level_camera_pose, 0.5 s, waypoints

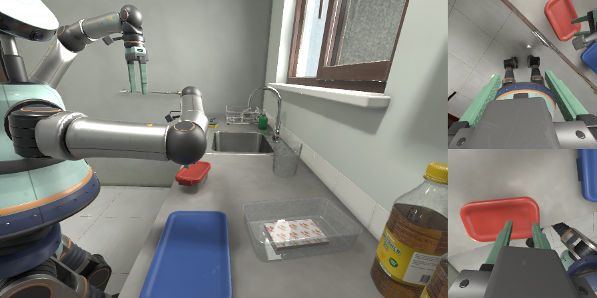R -110 290 681, -3 100 0, -42 -2 -91, 34. L -305 52 776, 0 100 0, 71 0 -71, 80. Camera 404, 1 33 95, 100 -3 0
R473573420497600500458498409034 L424513444500600500571500429080

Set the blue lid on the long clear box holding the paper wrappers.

R470577379493599508415498447056
